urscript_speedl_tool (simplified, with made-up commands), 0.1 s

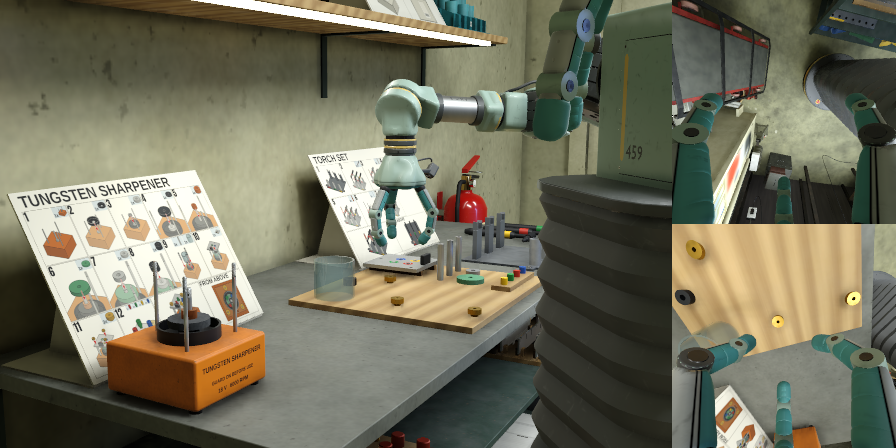R 115 249 1411, 0 100 -1, 22 -1 -98, 72, tips 0 -44 147, 38 22 147, -38 22 147. L 180 10 477, 0 100 0, -17 0 99, 142, tips 0 82 147, 71 -41 147, -71 -41 147. Base. Camera 397, 0 16 99, 100 0 0

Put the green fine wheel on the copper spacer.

right: speedl(in_tool([0.190, -0.146, 0.032, 0.00, 0.00, 0.00]), a=5)
right: rq_move(126)
right: set_thumb([0.000, 0.000, 0.000])
right: set_index([0.000, 0.000, 0.000])
right: set_middle([0.000, 0.000, 0.000])
left: speedl(in_tool([0.000, 0.000, 0.000, 0.00, 0.00, 0.00]), a=5)
left: rq_move(0)
left: set_thumb([0.000, 0.000, 0.000])
left: set_index([0.000, 0.000, 0.000])
left: set_middle([0.000, 0.000, 0.000])
set_base([0.000, 0.000, 0.00])
